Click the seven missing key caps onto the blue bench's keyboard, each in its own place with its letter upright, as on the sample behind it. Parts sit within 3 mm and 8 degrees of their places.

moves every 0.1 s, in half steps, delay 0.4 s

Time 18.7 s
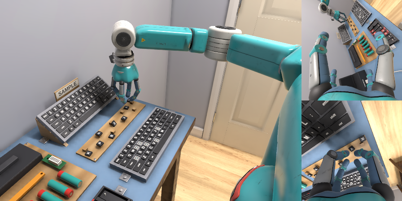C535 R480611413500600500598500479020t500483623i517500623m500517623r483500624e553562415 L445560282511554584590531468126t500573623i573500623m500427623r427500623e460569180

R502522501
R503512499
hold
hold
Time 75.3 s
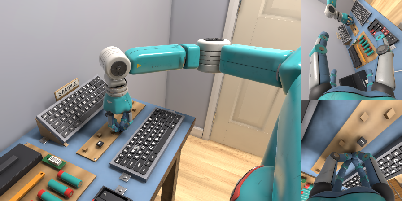C535 R477618385500600500587500451005t500491621i509500622m500509621r490500622e545568409 L445560282511554584590531468126t500573623i573500623m500427623r427500623e460569180

hold
hold
R504496495500480500500t500503499i492500496m500494497r508500496
R508494490500458500500i492500495m500493496r509500495
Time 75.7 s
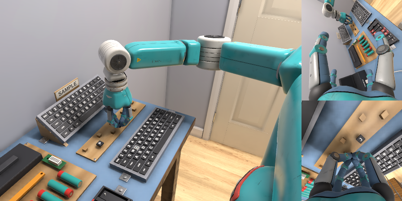C535 R477615385500600500587500451005t500491621i509500622m500509621r490500622e545567410 L445560282511554584590531468126t500573623i573500623m500427623r427500623e460569180

R511494487499438502500
R511494485499424502500t500503498
R515492482500418500500
R515492482500416500500
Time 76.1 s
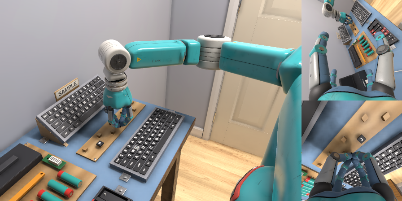C535 R478615385500600500592500461004t500491621i509500622m500509621r490500622e545567410 L445560282511554584590531468126t500573623i573500623m500427623r427500623e460569180

R515494482500416500500
R515494480500416500500
R515494480499414502500
R515494480499414502500
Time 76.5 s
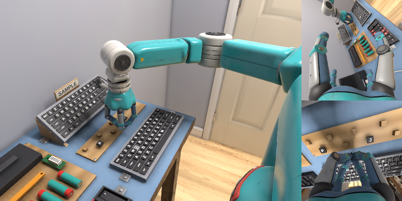C535 R480614381500600500599500516004t500491621i509500622m500509621r490500622e546565410 L445560282511554584590531468126t500573623i573500623m500427623r427500623e460569180

R517496480500416500500
R515496480500416500500
R515496480500416500500
R515498480500416500500
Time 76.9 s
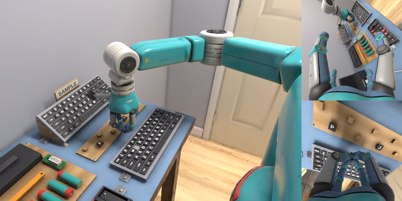C535 R483613377500600500563500577004t500491621i509500622m500509621r490500622e547563411 L445560282511554584590531468126t500573623i573500623m500427623r427500623e460569180

R515500480500416500500
R515500480498416499500
R515500480498414499500
R515500482499414502500
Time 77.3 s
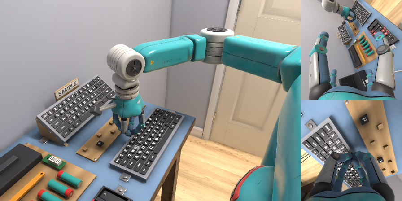C535 R486613372500600500505500600004t500491621i509500622m500509621r490500622e547562412 L445560282511554584590531468126t500573623i573500623m500427623r427500623e460569180

R514502484499416502500
R511502485500420500500
R508502488500434500500
R505500491500454500500
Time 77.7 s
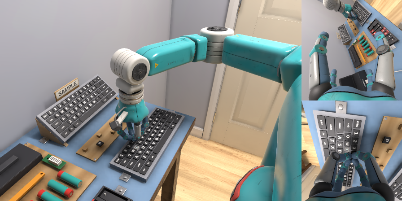C535 R489613368500600500444500583004t500491621i509500622m500509621r490500622e547562412 L445560282511554584590531468126t500573623i573500623m500427623r427500623e460569180

R503498497500476500500
hold
hold
hold
